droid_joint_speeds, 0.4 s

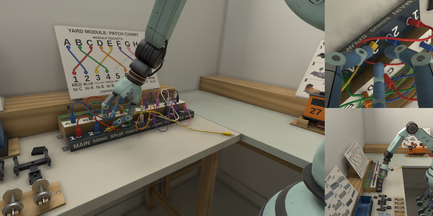R joints -3 35 105 61 29 -85, 536 134 76, 25 44 -86, 77 45 45, 21, tips 0 -19 147, 16 9 146, -16 9 146. Torso joints 271. Base. Camera -39 349 326, 76 -56 -33, -58 -81 4

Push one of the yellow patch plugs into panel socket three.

[0.19, 0.18, -0.34, -0.21, 0.63, 0.57, 0.85, 0.000, 0.000, 0.000, 0.000, 0.000, 0.000, 0.000, 0.000, 0.000, 0.000, 0.000, 0.000, 0.000]
